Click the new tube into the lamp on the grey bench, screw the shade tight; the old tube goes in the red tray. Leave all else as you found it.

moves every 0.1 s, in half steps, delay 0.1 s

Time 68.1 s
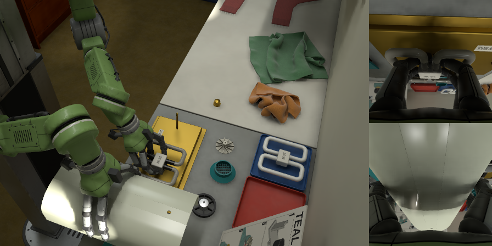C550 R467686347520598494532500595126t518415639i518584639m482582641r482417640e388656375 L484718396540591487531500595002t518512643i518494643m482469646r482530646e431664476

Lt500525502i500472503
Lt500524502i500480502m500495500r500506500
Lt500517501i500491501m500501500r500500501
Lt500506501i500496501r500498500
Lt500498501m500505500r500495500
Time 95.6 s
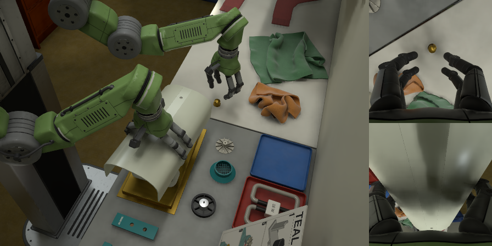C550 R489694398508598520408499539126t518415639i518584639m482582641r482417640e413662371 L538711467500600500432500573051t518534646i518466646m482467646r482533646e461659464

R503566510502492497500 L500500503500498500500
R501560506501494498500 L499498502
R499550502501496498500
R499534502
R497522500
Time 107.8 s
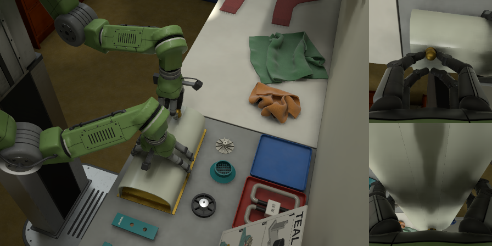C550 R490718400507597522405500531126t519415639i518584639m482582641r482417640e411669370 L495702432501600500496500400023t519519647i518480647m482489643r482509643e428652467

L504498481500378500500i500498500m500491502r500511502
L508498481500376500500t500502500m500492502r500510502
L509500484500376500500m500495502r500506502
L512500487500378500500t500499500m500497501
L514498491499378502500m500498501r500502501
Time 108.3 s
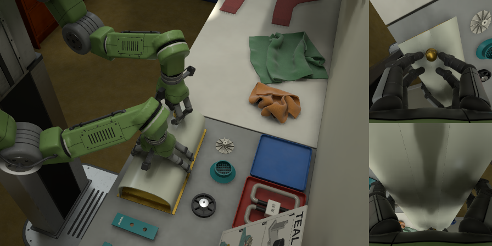C550 R490718400507597522405500531126t519415639i518584639m482582641r482417640e411669370 L497702428501600500586499450028t519522647i518478647m482479646r482521646e432658465

L516498494499378502500
L517500500500378500500
L518500503500378500500e517510490
L515498506500378500500e513500492
L513498509502376501500e509498494
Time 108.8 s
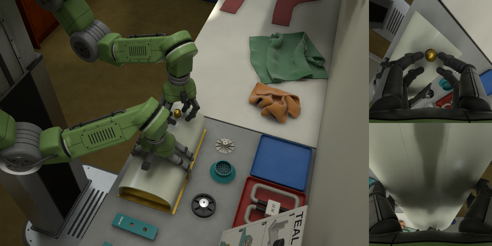C550 R490718400507597522405500531126t519415639i518584639m482582641r482417640e411669370 L502702428500600500585500552028t519522646i518478647m482478647r482522647e437661462

L511498513500376500500e507500497
L508500516500378500500e503500500
L504500518500378500500e499500502
L500500517500376500500e495500504
L494500518500378500500e492500504
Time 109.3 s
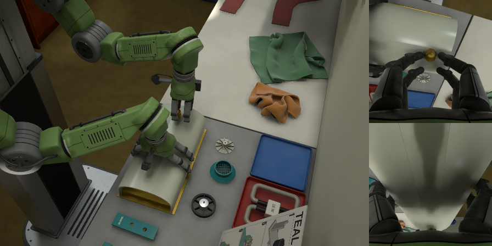C550 R490718400507597522405500531126t519415639i518584639m482582641r482417640e411669370 L504702432499600500493500600028t519522646i518478647m482478647r482522647e437662462

L493498517500378500500e488498506
L489498515500378500500e487500505
L485498514500376500500e485500507
L482500512502376501500e483502507
L483498507502376501500e485504507
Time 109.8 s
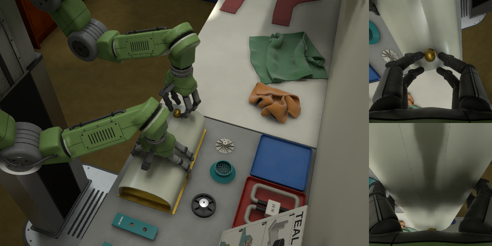C550 R490718400507597522405500531126t519415639i518584639m482582641r482417640e411669370 L502702436500600499409500541028t519522646i518478647m482478647r482522647e434662464

Re500494500 L480500503500384500500
L486500499500408500500
L488500499500438500500
L494500498500470500500
hold
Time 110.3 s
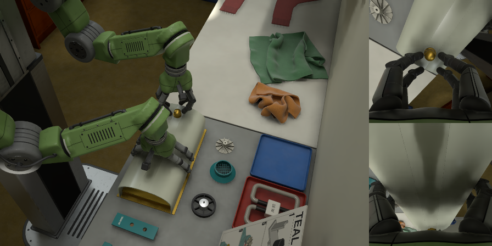C550 R490718400507597522405500531126t519415639i518584639m482582641r482417640e411668370 L498702436500600499404500472028t519522646i518478647m482478647r482522647e431664465

hold
L499500502500500500500
Lt500497500i500503500m500503500r500497500
Lt500495500i500505500m500505500r500495500
L498498499500502500500i500505500m500505500r500495500
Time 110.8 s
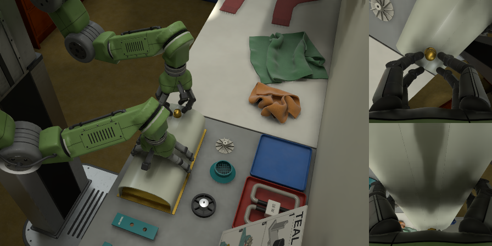C550 R490718400507597522405500531126t519415639i518584639m482582641r482417640e411668370 L499702436500600499404500471023t519519646i518481647m482481647r482519647e431664465

L498498499500504500500t500495500i500505500m500505500r500495500
L498500499500506500500t500493497i500512496m500511496r500489496
L500500500500510500500t500483492i500527487m500525488r500476488
L500500500500516500500t500478489i500534481m500529483r500471483
L504498501500536500500t500481491i500530484m500518490r500483490
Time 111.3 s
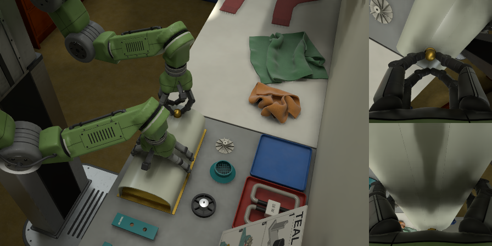C550 R490718400507597522405500531126t519415639i518584639m482582641r482417640e411668370 L499702436500600499402500479016t519515646i518483646m482495642r482505642e432664464

L508498499500560500500i500529486m500517492r500483492
L511498498500588500500t500482493i500527488m500515493r500485493
L513498495500608500500t499483493i500526488m500514493r500486493
L514498491500616500500t499484493i500525489m500513493r500487493
L512498487498620499500t500487494i500522491m500510495r500490495
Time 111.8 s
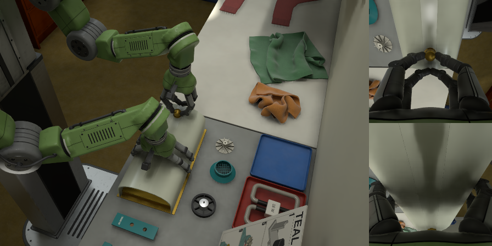C550 R490718400507597522405500531126t519415639i518584639m482582641r482417640e411668370 L502702435499600500415499553016t518515646i518483646m482495643r482506642e434660463

L509498484498620499500t500488495i500520492m500508496r500492496
L506498485498618499500t500489496i500518493m500506497r500494498
Rt500526508i500456510r500576503 L503498482500618500500t500490496i500517494
Re500502500 L498498482500620500500m500505498r500495498e503476500
Re500504500 L494498481500620500500t500491496i500516494m500504498r500495498e497474500
